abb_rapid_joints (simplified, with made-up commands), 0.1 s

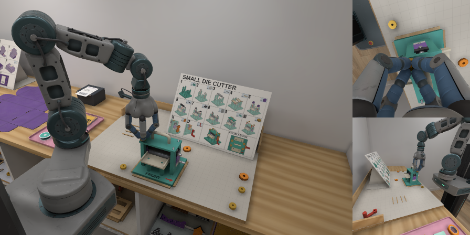R joints -36 81 -14 134 1 59 10, 362 -73 180, 0 -1 -100, 56 -83 1, 9, tips 0 -14 157, 14 0 158, 0 14 158, -14 0 158. Torso joints 579. Base. Camera -269 -471 711, 78 33 -52, 42 -91 5
MoveAbsJ [-35.9,80.9,-14.1,134.1,0.7,59.4,10.5], v10, fine, tool0;
g_MoveTo 8.8;
Set_thumb [0.0,-13.7,157.5];
Set_index [13.9,0.0,157.6];
Set_middle [0.0,14.1,157.6];
Set_ring [-14.0,0.0,157.6];
Set_torso [578.9];
Set_base [0.0,0.0,0.0];

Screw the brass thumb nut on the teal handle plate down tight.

MoveAbsJ [-36.3,81.8,-13.2,134.3,0.3,58.8,41.8], v40, fine, tool0;
g_MoveTo 7.5;
Set_thumb [0.0,-13.1,157.4];
Set_index [13.1,0.0,157.5];
Set_middle [0.0,13.1,156.6];
Set_ring [-13.2,0.0,157.5];
